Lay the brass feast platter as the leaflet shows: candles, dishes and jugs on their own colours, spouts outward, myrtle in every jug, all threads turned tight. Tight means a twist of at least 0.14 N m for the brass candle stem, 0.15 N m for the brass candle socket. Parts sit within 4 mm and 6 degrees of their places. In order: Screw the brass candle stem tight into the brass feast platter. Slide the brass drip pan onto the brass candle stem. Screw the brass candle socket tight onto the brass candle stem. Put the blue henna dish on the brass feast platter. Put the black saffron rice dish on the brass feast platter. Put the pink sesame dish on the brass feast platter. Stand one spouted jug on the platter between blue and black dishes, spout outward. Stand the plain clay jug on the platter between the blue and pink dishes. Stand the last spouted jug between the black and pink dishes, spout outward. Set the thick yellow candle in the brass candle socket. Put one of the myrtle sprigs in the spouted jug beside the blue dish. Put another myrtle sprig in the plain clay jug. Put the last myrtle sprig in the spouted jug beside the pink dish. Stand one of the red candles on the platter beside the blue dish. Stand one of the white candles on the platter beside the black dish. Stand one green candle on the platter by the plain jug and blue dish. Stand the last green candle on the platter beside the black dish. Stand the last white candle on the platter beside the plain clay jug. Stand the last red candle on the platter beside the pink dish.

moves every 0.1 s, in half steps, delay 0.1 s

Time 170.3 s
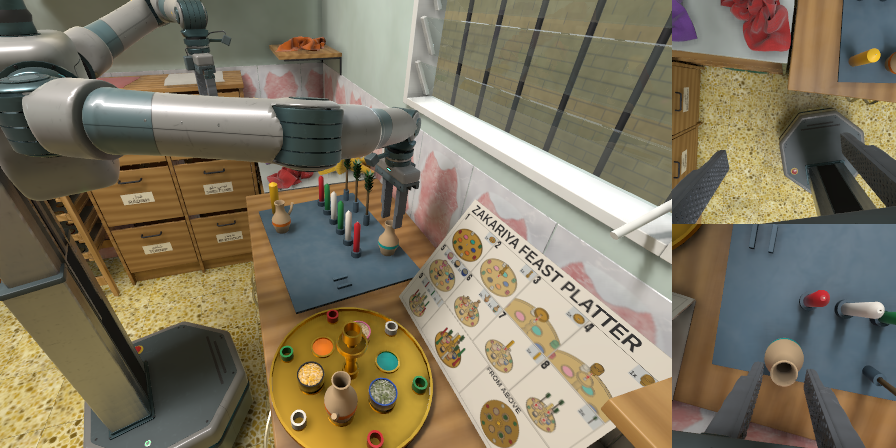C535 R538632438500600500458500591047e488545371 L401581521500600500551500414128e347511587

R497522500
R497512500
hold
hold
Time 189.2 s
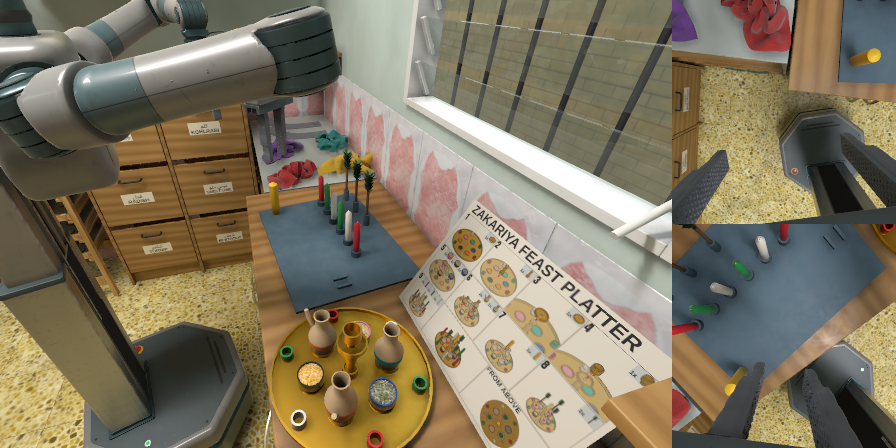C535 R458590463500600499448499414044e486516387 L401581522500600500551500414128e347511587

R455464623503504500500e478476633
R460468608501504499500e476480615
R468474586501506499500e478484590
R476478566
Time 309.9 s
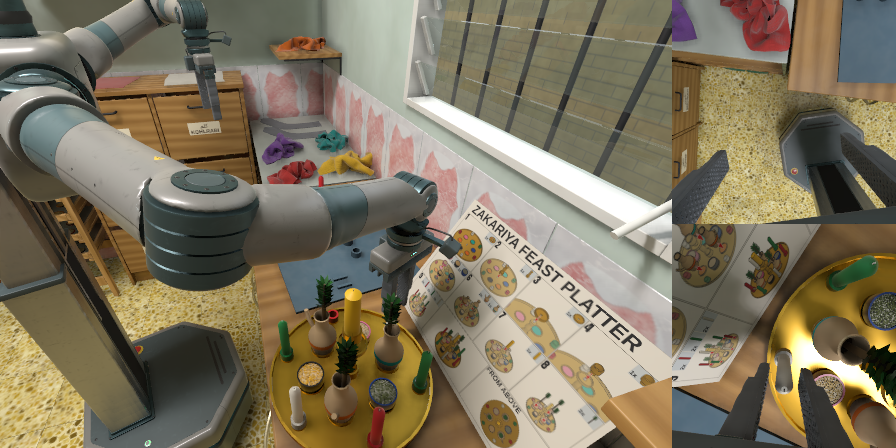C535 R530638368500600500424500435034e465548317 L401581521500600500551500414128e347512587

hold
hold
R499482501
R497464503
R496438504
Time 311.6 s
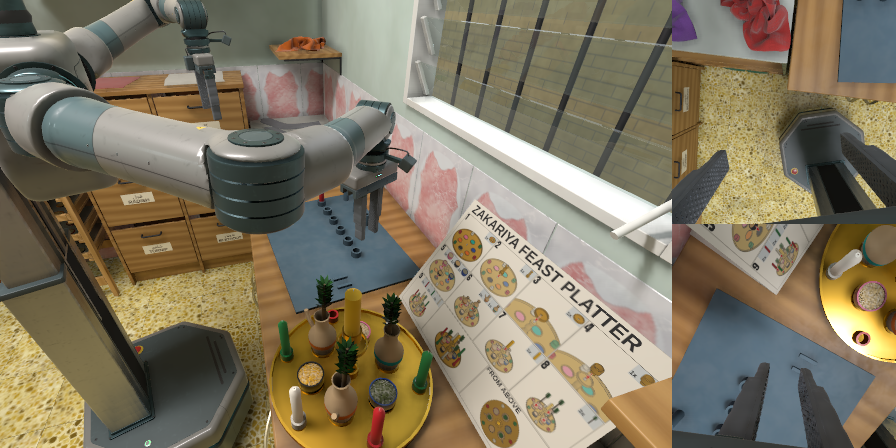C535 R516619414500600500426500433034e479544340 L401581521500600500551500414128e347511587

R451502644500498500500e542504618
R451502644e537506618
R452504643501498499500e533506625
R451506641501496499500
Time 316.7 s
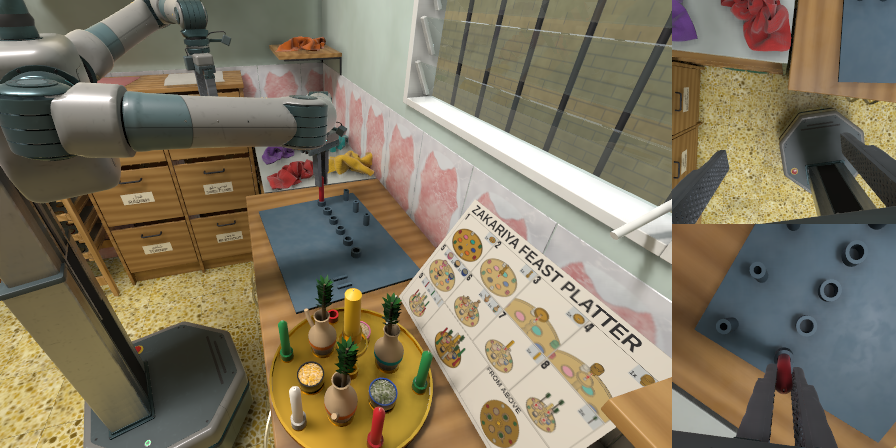C535 R488636505500600500430500428017e482555420 L401581522500600500551500414128e347512586

R500424486
R502408458
R504406426
R507422391
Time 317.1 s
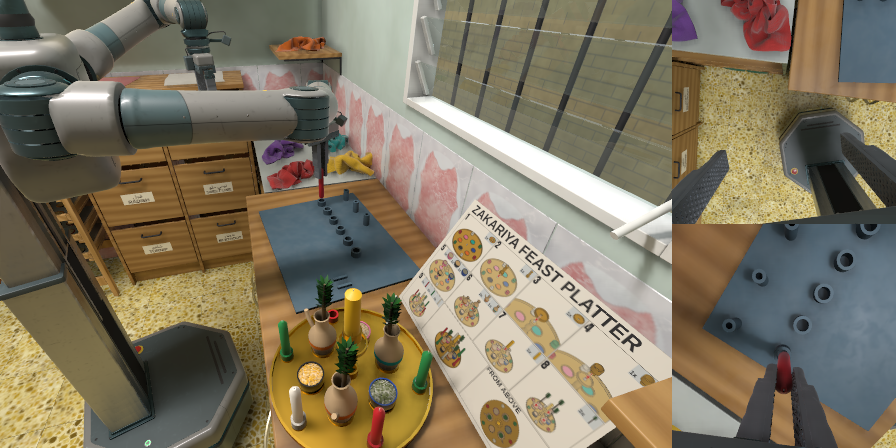C535 R488627503500600500430500428017e483550418 L401581522500600500551500414128e347512586

R510446368e528464381
R511472353
R512490348
R511502347
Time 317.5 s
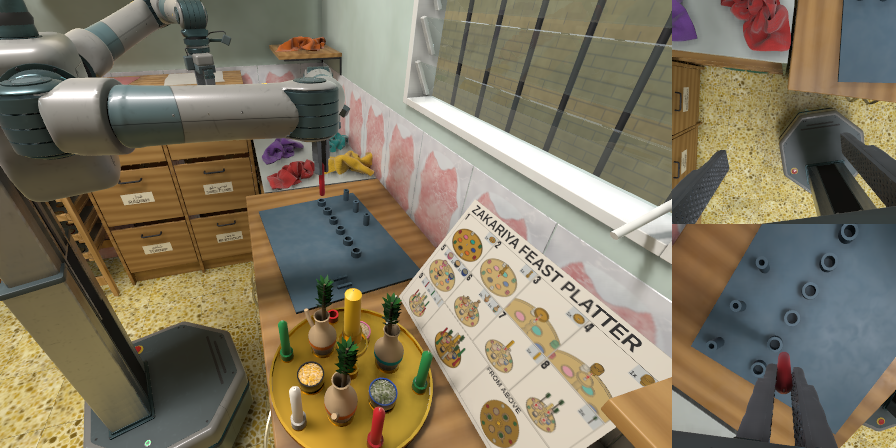C535 R489617485501600500430501428017e488544399 L401581521500600500551500414128e347511587

R509508346
R509510346
R509512346
R509512346
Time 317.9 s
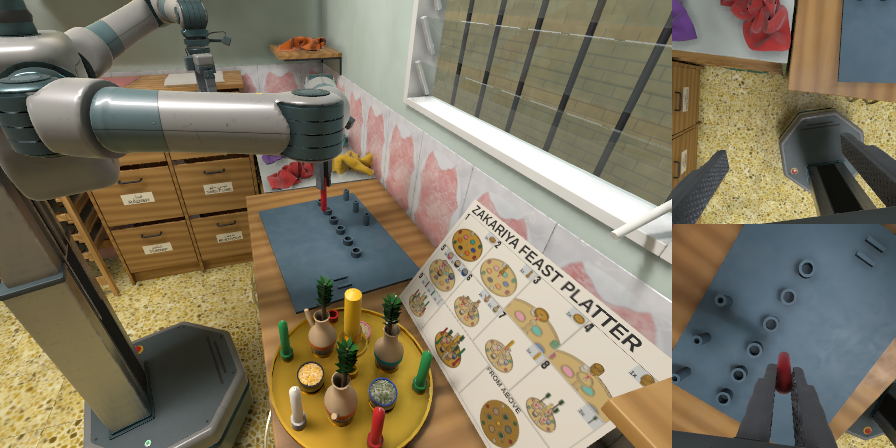C535 R492618458500600501430501428017e488544370 L401581521500600500551500414128e347511587

R509512348e471498362
R509512348
R509510348
R509510348
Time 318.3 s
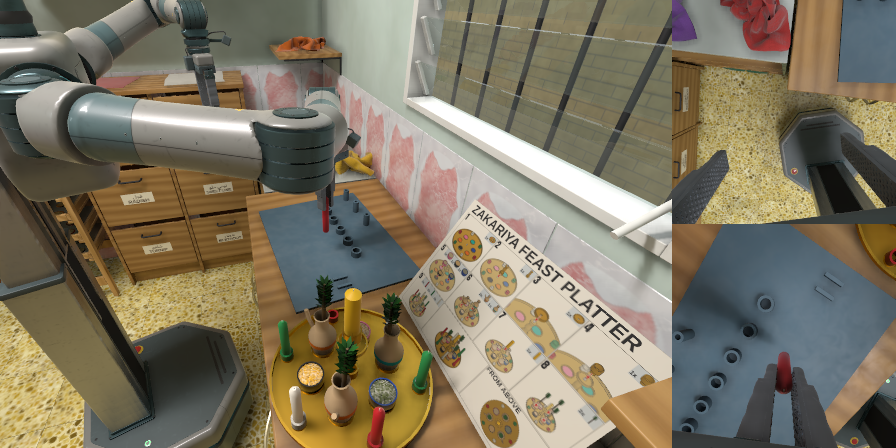C535 R493620434500600500430500428017e482544347 L401581521500600500551500414128e347512587

R509510348
R509510348
R509510348
R511510350e424492386
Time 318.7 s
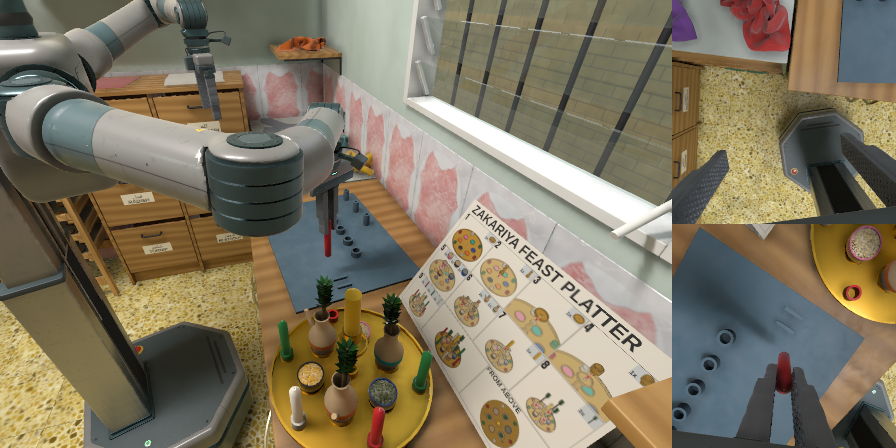C535 R495622410500600500430500428017e472545325 L401581521500600500551500414128e347512587

R509510354
R508514367
R506518384
R504524409
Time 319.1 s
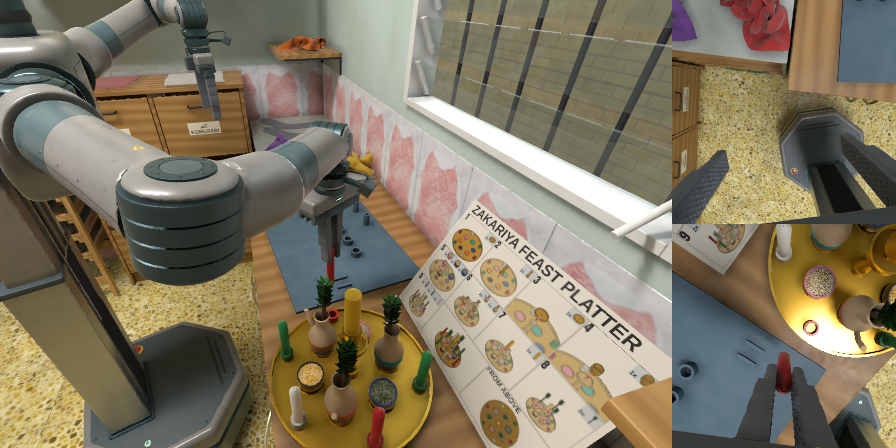C535 R497624387500600500430500428017e459544310 L401581521500600500551500414128e347511587

R503526436
R501526462
R500518480
R498510493
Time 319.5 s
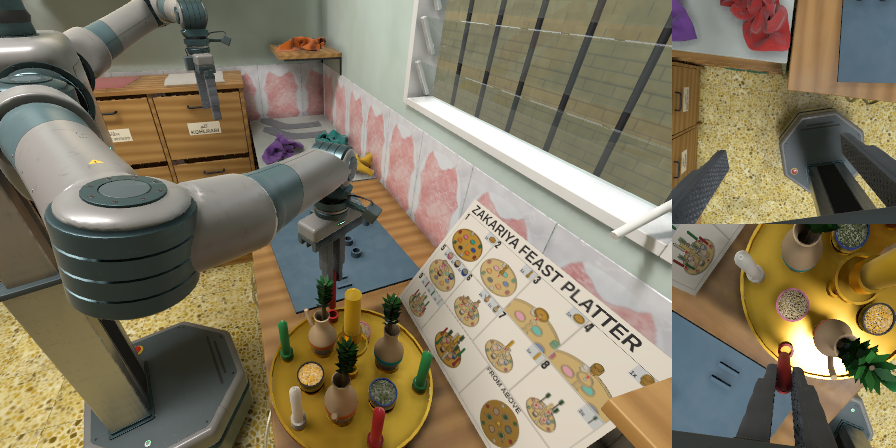C535 R498629377500600500430500428017e455545305 L401581521500600500551500414128e347511587

hold
hold
hold
hold
hold
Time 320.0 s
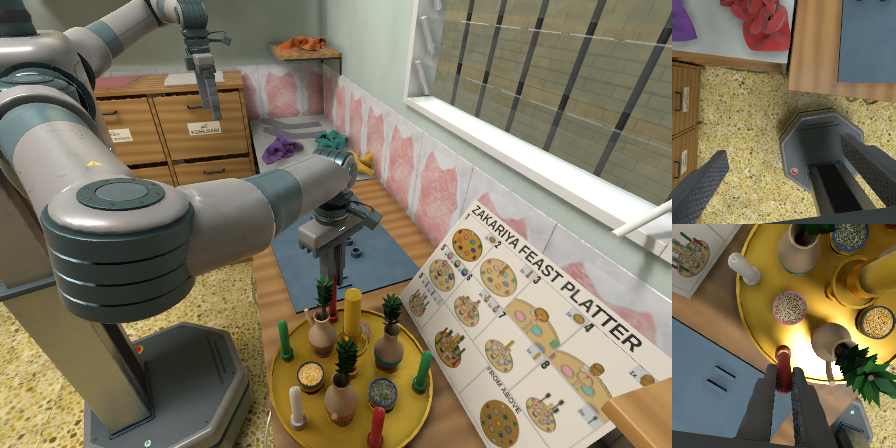C535 R498630376500600500430500428017e455545305 L401581521500600500551500414128e347511587

R496498502
R496498504
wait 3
R497502503
R499506501
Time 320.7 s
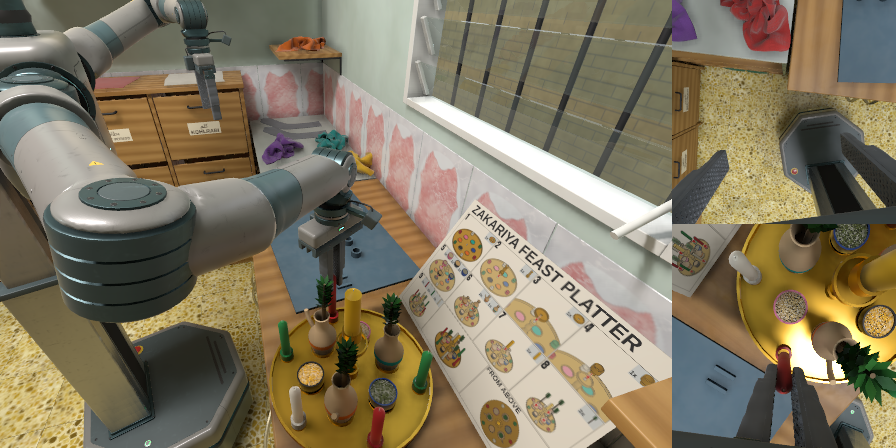C535 R498630377500600500430500428017e455545305 L401581521500600500551500414128e347511587

R499512501
R499514501
R497516500
R496518502
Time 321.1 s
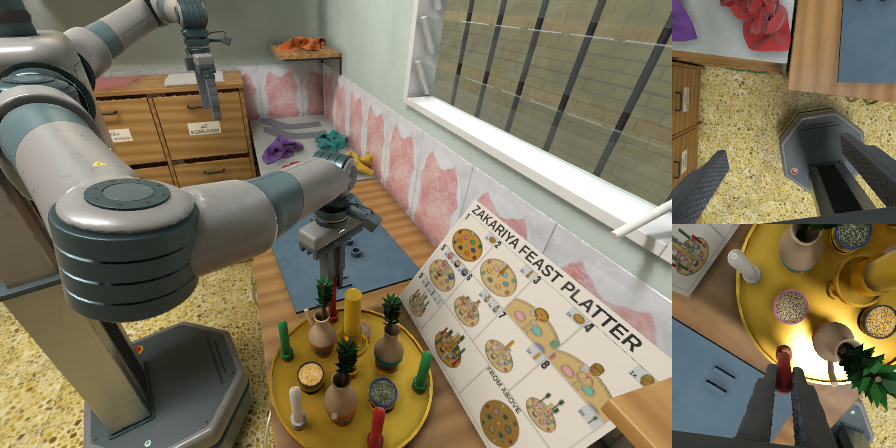C535 R498632377500600500430500428017e455545306 L401581521500600500551500414128e347511587

R497522500
R497524500
R497520500
R499514501
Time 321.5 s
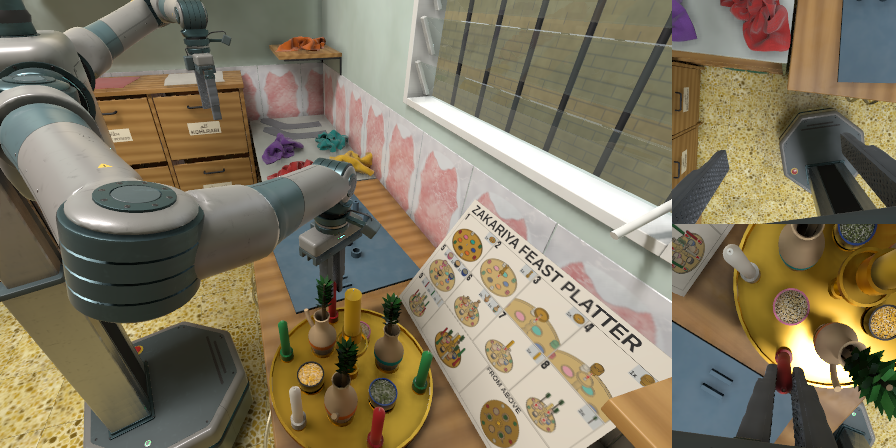C535 R498636377500600500430500428017e456546306 L401581521500600500551500414128e347511587

R499508501
hold
hold
hold
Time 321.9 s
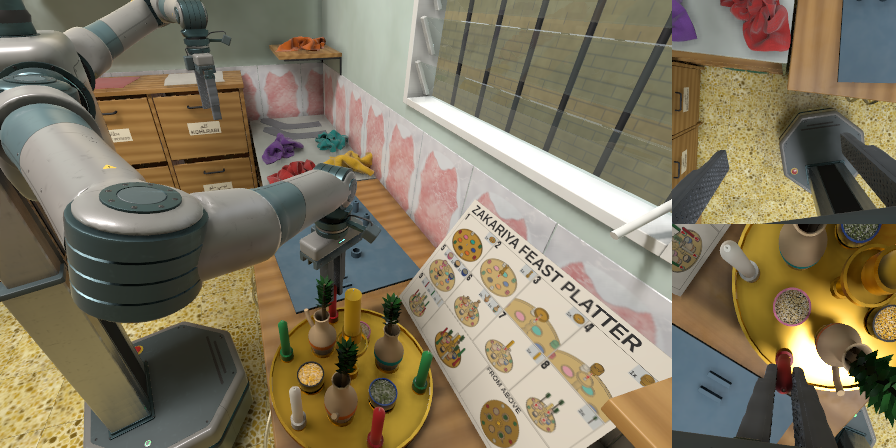C535 R498637377500600500430500428017e456547306 L401581521500600500551500414128e347511587

hold
R497498500
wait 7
R497498500500500500517
hold
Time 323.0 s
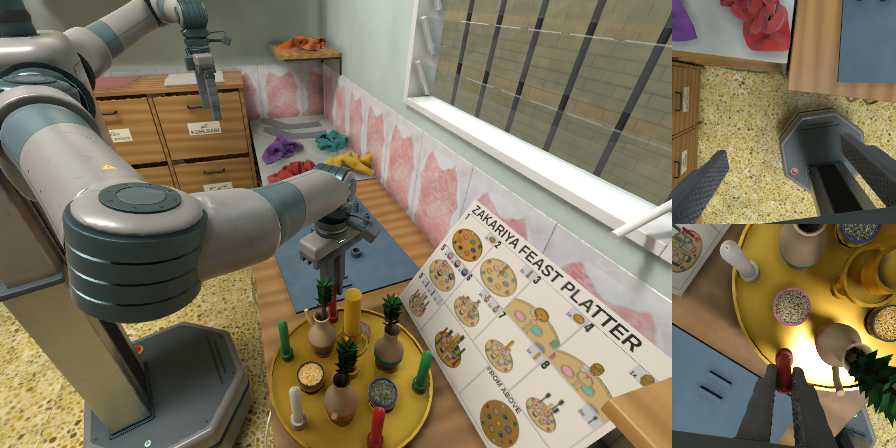C535 R498637377500600500430500428017e456547306 L401581521500600500551500414128e347511587

R497500500
hold
hold
hold
